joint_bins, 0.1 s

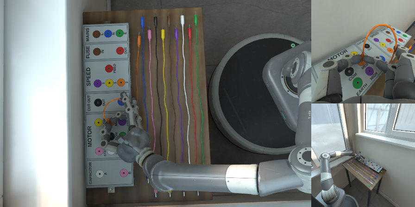R joints -51 52 -66 93 -32 46 163, 724 -142 78, 31 -82 -48, -92 -39 7, 4, tips 0 -16 159, 30 95 177, 0 11 161, -30 101 175. Torso joints 506. Base. Camera 614 12 1373, -4 -11 -99, -90 43 -1

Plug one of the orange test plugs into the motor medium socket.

128 130 127 128 131 127 126 0 128 128 128 128 128 128 128 128 128 128 128 128 128 128 128 128
